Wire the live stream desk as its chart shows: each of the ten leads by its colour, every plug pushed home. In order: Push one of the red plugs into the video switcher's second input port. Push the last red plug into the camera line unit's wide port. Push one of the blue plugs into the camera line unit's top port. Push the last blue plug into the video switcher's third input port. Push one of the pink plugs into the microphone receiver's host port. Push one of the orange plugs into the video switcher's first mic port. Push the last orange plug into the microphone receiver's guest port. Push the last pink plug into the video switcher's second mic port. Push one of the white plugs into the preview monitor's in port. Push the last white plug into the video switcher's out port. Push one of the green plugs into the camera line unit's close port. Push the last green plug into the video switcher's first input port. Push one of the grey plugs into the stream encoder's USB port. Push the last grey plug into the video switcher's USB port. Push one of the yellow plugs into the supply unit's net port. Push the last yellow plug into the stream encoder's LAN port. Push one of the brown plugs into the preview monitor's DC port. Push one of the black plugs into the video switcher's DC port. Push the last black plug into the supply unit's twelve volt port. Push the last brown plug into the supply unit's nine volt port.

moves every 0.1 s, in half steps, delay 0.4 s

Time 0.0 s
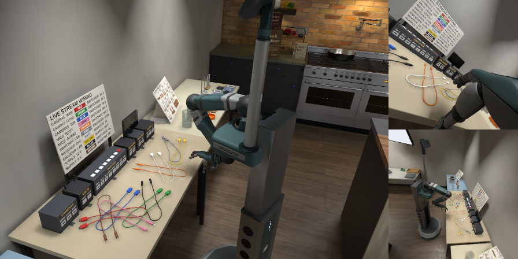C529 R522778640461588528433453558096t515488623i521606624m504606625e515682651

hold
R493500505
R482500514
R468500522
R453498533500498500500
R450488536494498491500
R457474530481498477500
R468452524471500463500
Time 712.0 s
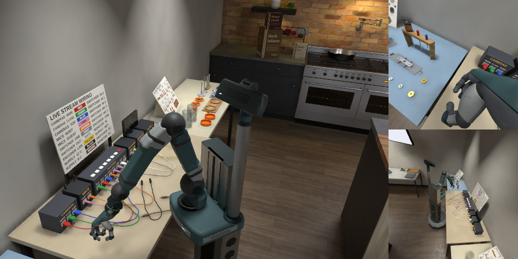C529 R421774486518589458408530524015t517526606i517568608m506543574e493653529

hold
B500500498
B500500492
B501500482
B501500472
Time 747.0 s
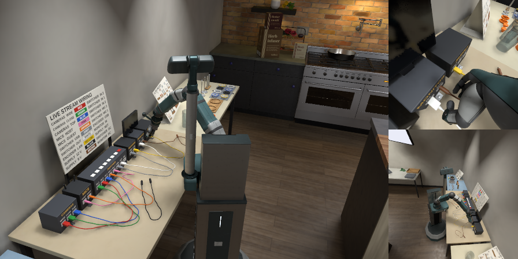C529 R436783722460584463513545588011t517528606i518565608m506543574e508675667

R506488434506412479500
R508488431507412480500
R510490431505412481500
R509490429503410481500
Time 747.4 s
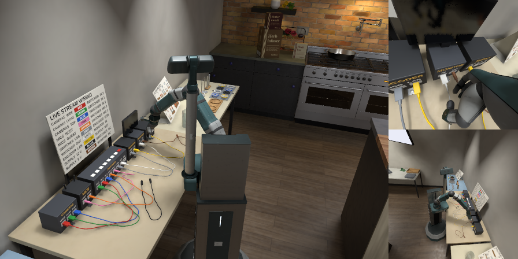C529 R440781709501590456467541585011t517529606i518565608m506543574e509672662

R509490429503410483500
R511488429501408486500
R515488428501406486500
R517490428499406486500
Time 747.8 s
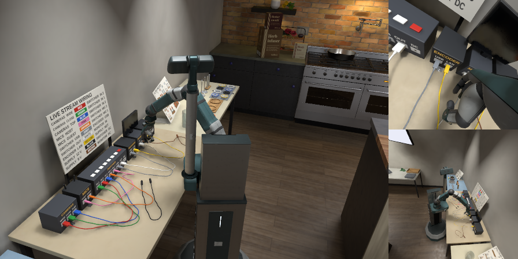C529 R443778695538589474427546550011t517529606i518565608m506543574e508670656

R517490428499406486500
R519490429497408486500
R520490433496410489500
R517492448496426491500
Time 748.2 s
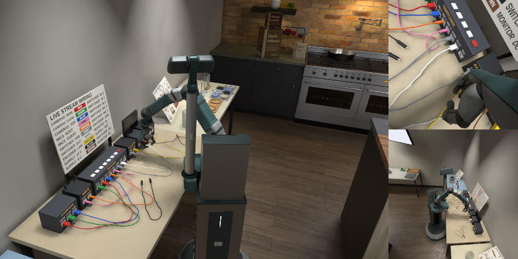C529 R447775681554584510416554493011t517529606i518565608m506543574e508667649

R512494465497450493500
R507498482497474496500
hold
R500500500
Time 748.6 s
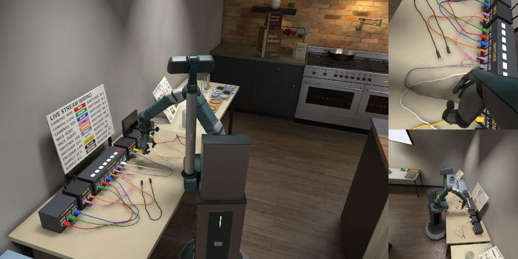C529 R450773668543580543444560443011t517529606i518565608m506543574e509663641

hold
B501500501
B507500509
B519500524
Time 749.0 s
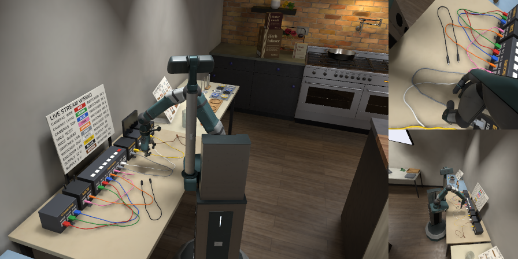C529 R451773665536579549456561434011t517529606i518565608m506543574e511662638

B532501540
R498502502 B542502553
R498500500500500500500 B550503563
B554503567
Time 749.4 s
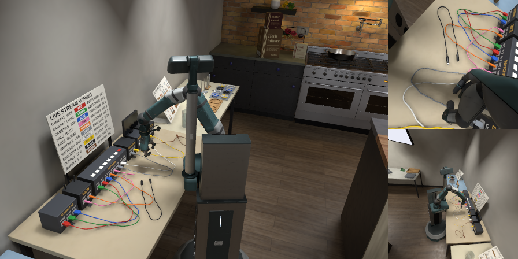C529 R450773664536579549457561433011t517529606i518565608m506543574e510662639

R500500500 B554503567
B550503563
B544502555
B534502541
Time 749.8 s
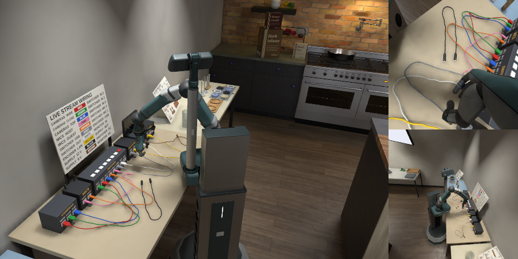C529 R440773665527579555469561427011t517529606i518565608m506543574e504662649

B521501526
R502498500 B508501511
R502498502 B501500512
R502500500 B499500528
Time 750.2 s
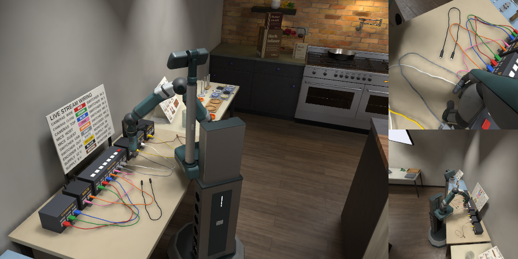C529 R429773665517579558482561423011t517529606i518565608m506543574e495662661

B500500545
R499500496 B500500557
B500500562
B500500559
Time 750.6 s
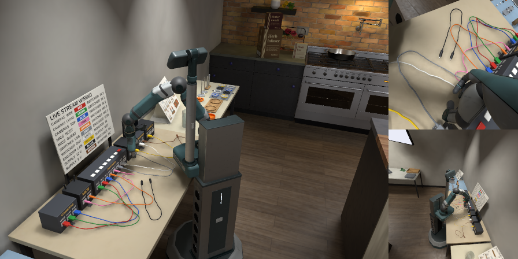C529 R427773663514579559487561422011t517529606i518565608m506543574e492662663

B500500550
B500500535
R500500502 B500500516
R499500504
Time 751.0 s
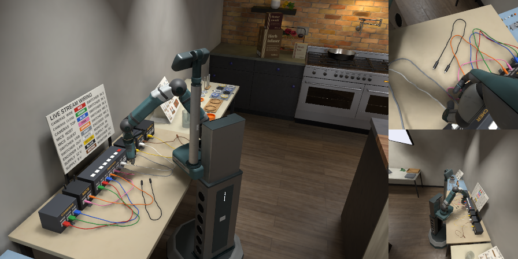C529 R427773643504579561500561421011t517529606i518565608m506543574e491662655

R499500504
hold
hold
R505504495501484494500t500497500i500503500
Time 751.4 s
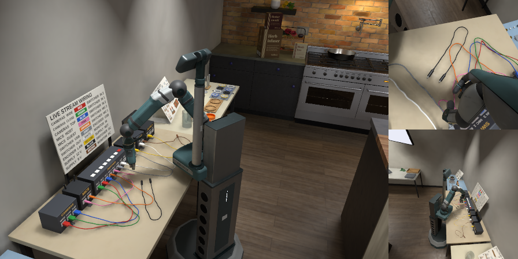C529 R428773633498579561507561421011t517529606i518565608m506543574e491662649

R510510490504466487500
R515516483504446479500
R521522480503430471500
R524522477502422465500
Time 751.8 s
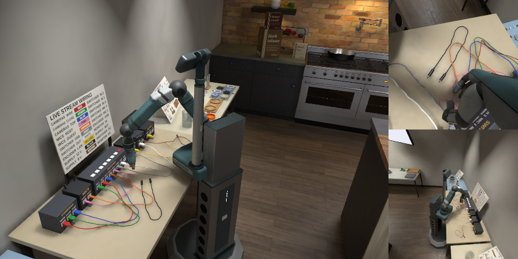C529 R428773633498579561508561421011t517529606i518565608m506543574e491662649

R524522477499420462500
R523522479495422460500
R521524480492426459500
R518524478488428457500
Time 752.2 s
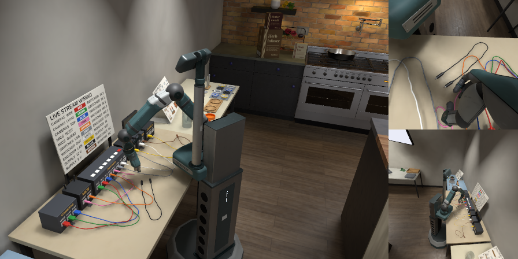C529 R432777629485579559551557436015t517526606i518568608m506544574e487666645

R518524478486432456500
R517526481486440456500
R514528485485450462500
R508528490489468476500
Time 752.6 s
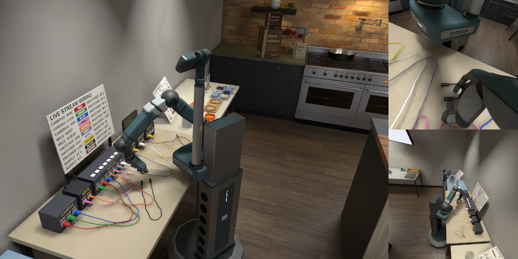C529 R436782624480588544592532476015t517526606i518568608m506544574e481672638

R505524495493484487500
R502514500
hold
hold
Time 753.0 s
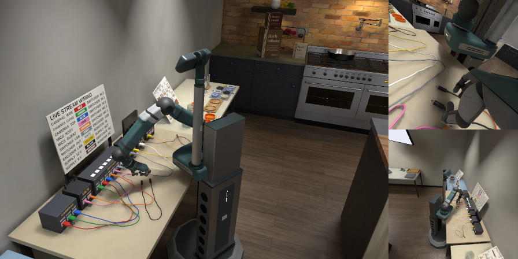C529 R440788619492596528599503515015t517526606i518568608m506544574e476680632

hold
R499524506500502500500
R499550514500504500500
R497564519500506500500
R497566519500506500500
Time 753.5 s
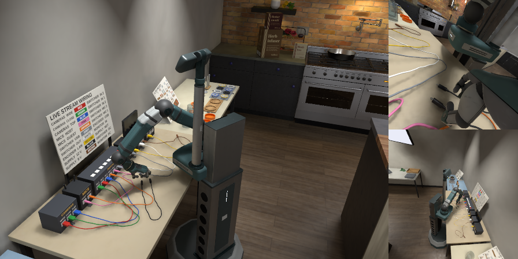C529 R440790619495596526598500519015t517526606i518568608m506544574e474683631

R498548513
R499526506
R501510504
R502504502
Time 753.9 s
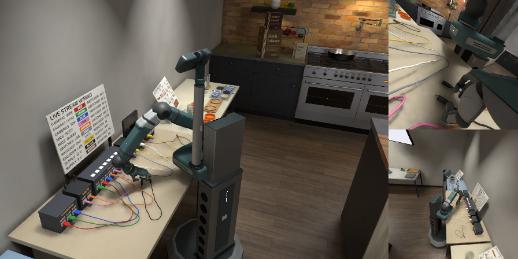C529 R440799622496596526599500517015t517526606i518568608m506544574e470688630

hold
Ri499500500
Rt500505500i500495500
hold
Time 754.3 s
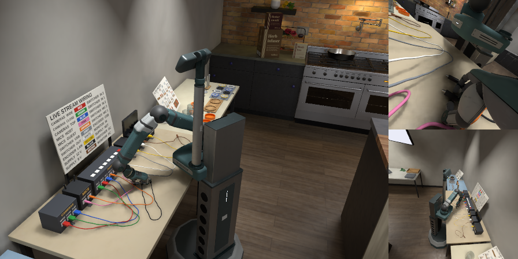C529 R439806623496596526599500515015t517526606i518568608m506544574e467692630

hold
Ri501495500
Ri501495500
Rt500502500
Rt500503500i500495500
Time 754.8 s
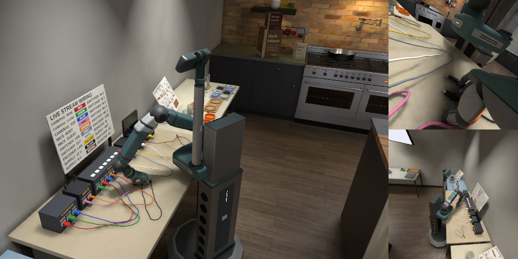C529 R440806623496596526599500515011t518528606i517565608m506544574e467692630

Rt500504500i500495500
Ri500495500
Rt500501499i500498499
Rt501507496i502493495m500500497
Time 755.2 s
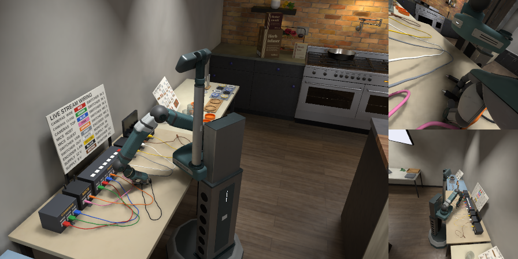C529 R440806624496596526599500515006t518531606i519560608m506544574e467692630

Rt501512493i502488492
Rt501514493m500500497
Rt501510496i500490495m500500497
Rt502506498i494495498m500500497
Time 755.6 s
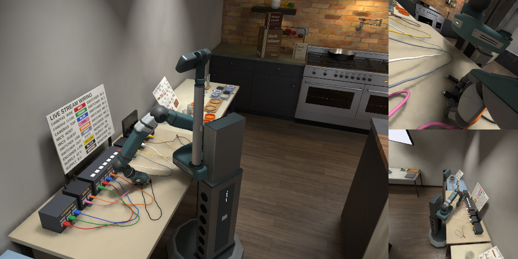C529 R440806624496596526599500515002t518533607i518557608m506544574e467692630

Rm500500497
Rm500500497
Rt503508496i500491495m500500497
R500498500t502510495i501490494m500500497
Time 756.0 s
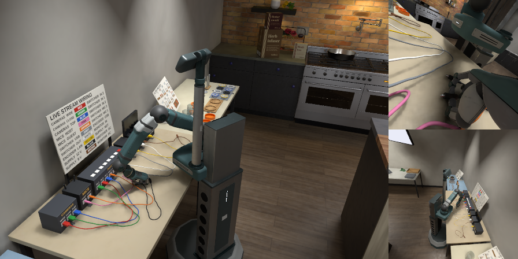C529 R440807624496596526599500515000t516535605i526554606m506544571e467692630

R500486500t503511494i502489493m500500497
R500472500502502502500t501507496i501493496m500500497
R500454502503506504500t501506497i501494497m500501498
R499444504507512507500
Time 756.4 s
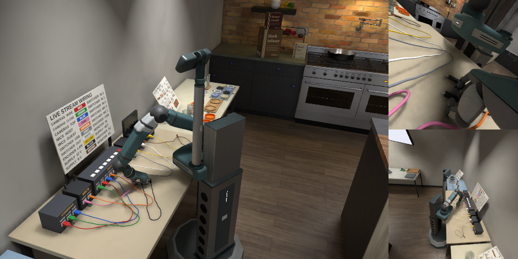C529 R440806623496596526599500515001t518534606i519556608m506544567e467692630

R497450507517530515500m500501499
R496464509527548525500t501507497i502492496
R492472510533560533500t501509496i502491495
R490476512533568535500t501510495i502490494
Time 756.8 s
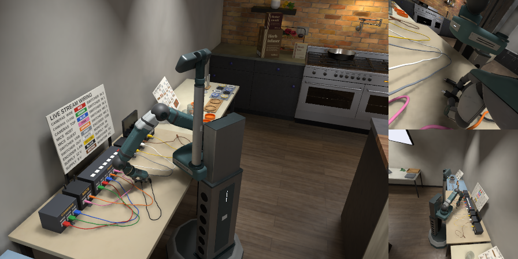C529 R440801624495596527599501513001t519534606i519556608m506544563e470688631

R490478514533572533500t502512494i502488493
R489478516532576531500t502513493i502487492
R485480517530578531500t502514492
R483482519528582531500
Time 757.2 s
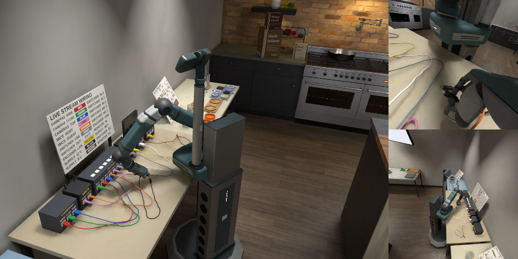C529 R438792626491588546597519483001t518534606i519556608m506545562e473682634

R482486524528584529500
R483486528525586526500
R481488528525588526500
R481488530523590524500
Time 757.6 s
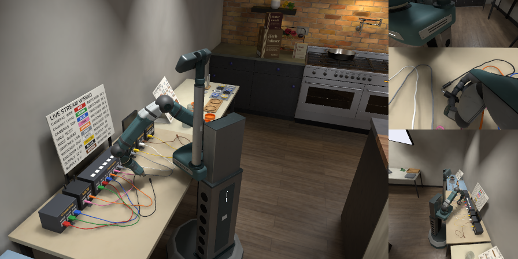C529 R436786630504573568567548444001t519534606i519556607m506545562e474679638

R480488532522592522500
R480490534521592523500
R482492534518592521500
R484490534518594519500
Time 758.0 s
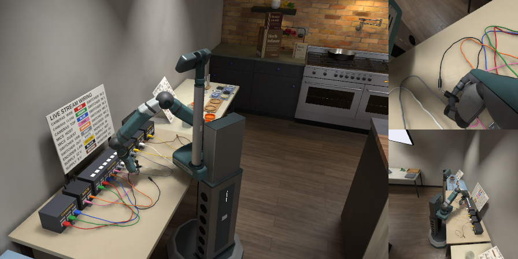C529 R434783635536563569512570430001t519535606i519556607m506545562e474677644

R486490535516596519500
R487492537514596520500
R489494537514594518500
R488496535511594516500
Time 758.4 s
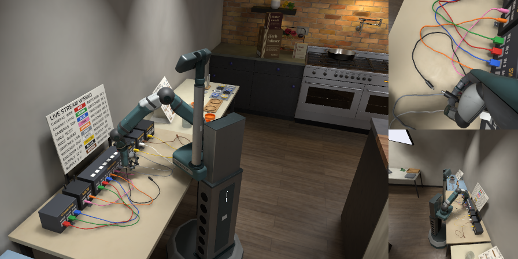C529 R430781642566562543457578454001t519535606i519556607m506545562e475673652

R490496534509594515500
R492498534507594515500
R494500534505594515500
R496502533503592516500
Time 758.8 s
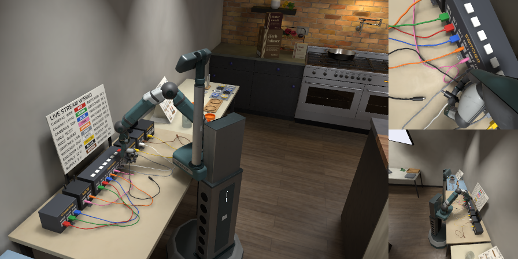C529 R428780648572569499431572505001t519535606i519556607m506545562e480668659

R498508531501590516500
R497514527499588514500
R499518525497586515500
R498520523495584515500
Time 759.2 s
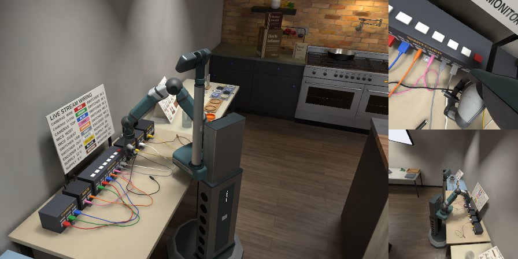C529 R425780655548577459445563555001t519535606i519556607m506545562e486664664

R500524520493580516500
R497530519492572514500
R491540518494552509500
R485550515497530505500
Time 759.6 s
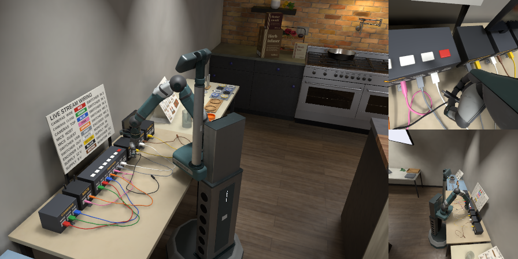C529 R422783660504580441485559579001t519535606i519556607m506545562e491661666

R483546509498512502500t501512494i502489493
R487534507t501508497i502492496
R495518505t500506498i500494497
hold
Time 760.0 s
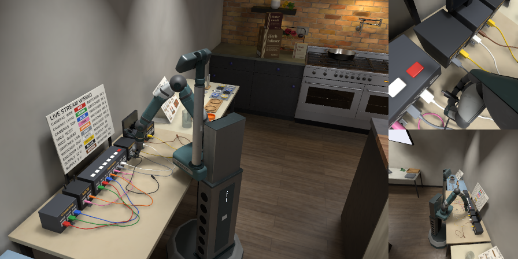C529 R420789664466576445519563575001t519535606i519556607m506545562e489662667

R500500502500502500500t502506497
hold
R500498500500500500500
hold
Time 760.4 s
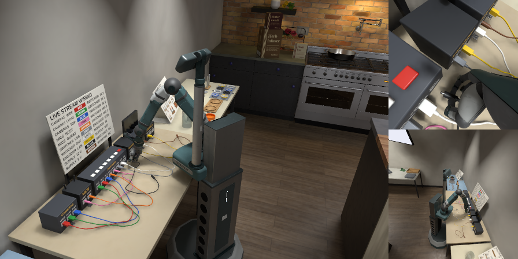C529 R417797665462575446523564573001t518534606i521556608m506545562e483666668

hold
R500500500
hold
hold
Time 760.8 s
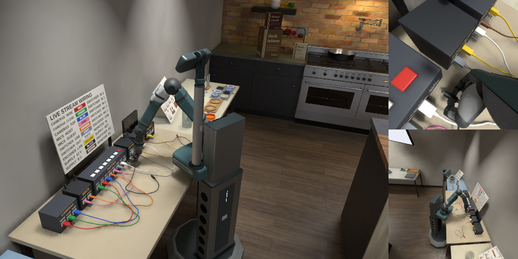C529 R417797665462575446523564573001t519534607i519556608m506545562e483666668

R488500502499506506500
R479500506498512513500
R483500505498510509500
R489500504
R491500504
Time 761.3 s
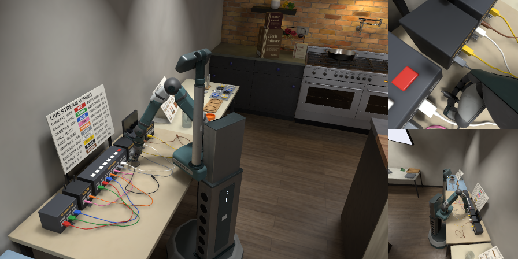C529 R417797665461575446523564573001t519534606i519556608m506545562e483666668

R493500503500500500500
R493500503
R493500503
hold
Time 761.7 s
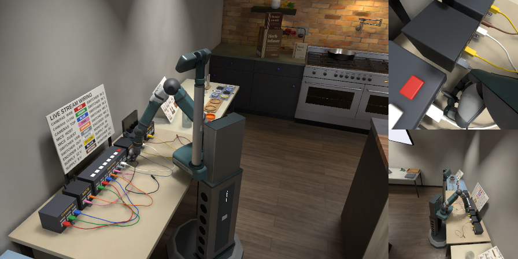C529 R413797666455572448524566571001t519534606i519556608m506545562e482667668

Rt501508496i502493496
Rt501509495i502491495
Rt502511494i502490494
Rt502513493i502488493
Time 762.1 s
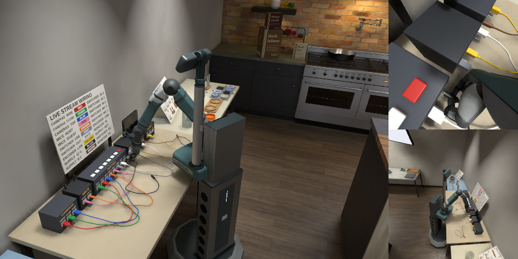C529 R412797667455573448524566571001t518534606i519556608m506545562e481667668

R492498501t502514492i502487492
R488498502
R484500503
R482500503
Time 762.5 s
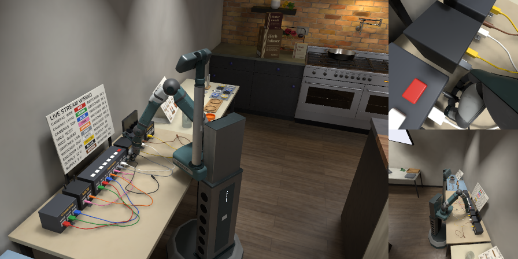C529 R412797667455573448524566571001t518535606i520556607m506545562e481667668

R481500506
R479498506500502502500
hold
hold
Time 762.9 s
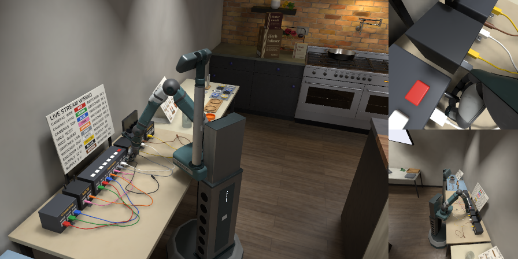C529 R411797667455573448524566571000t516535605i519556607m506545562e480668668

hold
R486496499500498500500
R489494494
R489494494
R487492494500498500500
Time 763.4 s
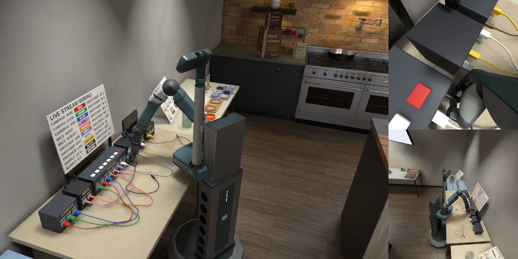C529 R410797668454572449525566571000t514535605i519556607m506545562e480668669

R483494495
R479496498500498502500t503512494
R476496500
R476498502
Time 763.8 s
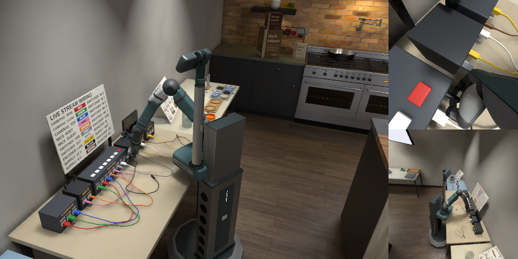C529 R410796667454573448525566571000t515536605i519557608m506545562e480668668

R476496502
R472496503
hold
hold
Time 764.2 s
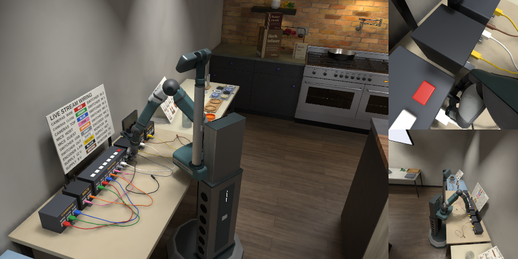C529 R409796667455573448525566571000t516536605i518557608m506545562e480668668

hold
R492498500t502506497i501492496
R500500500t500499500i500499500
R500500500500500500500t500498500i500502500
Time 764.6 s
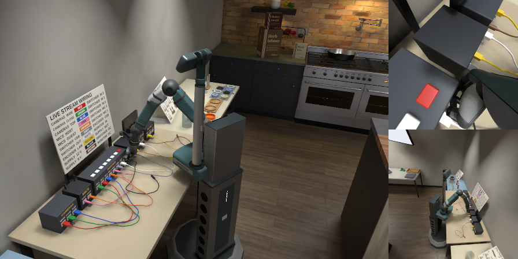C529 R408796668455573448525566571000t515536604i518558608m506545562e479669669

Rt499496500i499504500
Rt500494500i499507500m500499503
R500498500t501493501i499507499m500499507
R506488499t502496502i499504500m500498508
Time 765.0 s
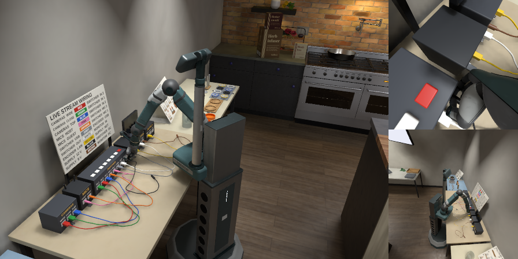C529 R408796668454572448524566571001t515536605i518558608m506545562e480668669

R513474495t502499502i500501500m500499507
R521458492500498500500t502501501m500500505
R529444491500500498500m500501504
R543442480497506486500
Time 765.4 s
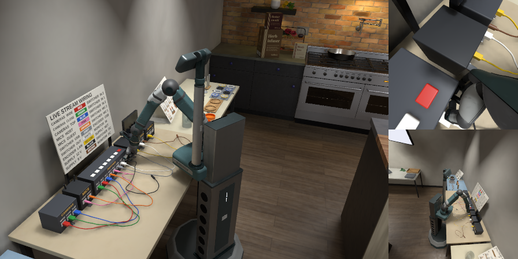C529 R408796668454572448524566571009t515530605i517564608m506544565e480668669

R559450465494516471500
R578468447497526452500
R593486434502534436500
R601500428511534431500
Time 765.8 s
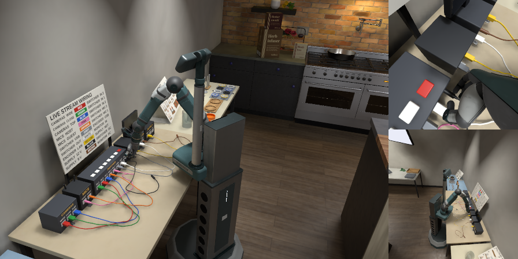C529 R412787666455572448524566571010t517529606i517566608m506543573e488663668

R601510430524530432500
R594524436531524437500
R578536447533516449500
R549540468526508465500
